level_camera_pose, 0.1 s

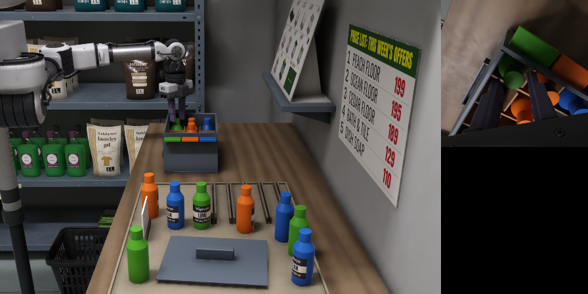R -142 457 1544, 1 100 0, 69 -1 73, 30. Base. Camera 587, 0 34 94, 100 -1 0
R464614636501600500569499573030 B500500500

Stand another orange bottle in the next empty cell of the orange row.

R464608635501600500570499572042
